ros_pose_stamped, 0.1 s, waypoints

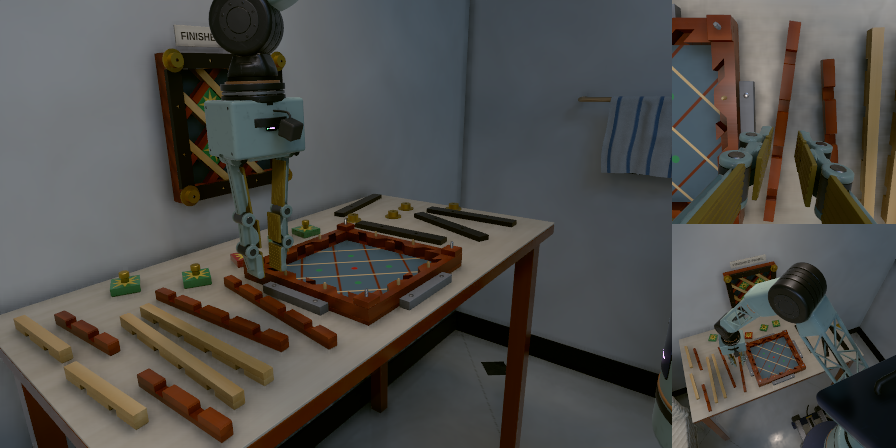R 634 434 97, 0 0 -100, 14 99 0, 28. Base. Camera 92 876 359, 64 -71 -29, -75 -66 -3
pose: {position: {x: 0.6342, y: 0.4338, z: 0.0969}, orientation: {x: 0.069, y: 0.998, z: 0.000, w: 0.001}}
gripper: {position: 0.0281}
base: {forward: 0.0000, left: 0.0000, turn_left: 0.000}

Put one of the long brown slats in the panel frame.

pose: {position: {x: 0.6342, y: 0.4338, z: 0.0871}, orientation: {x: 0.068, y: 0.998, z: 0.001, w: -0.001}}
base: {forward: -0.0004, left: 0.0000, turn_left: 0.000}
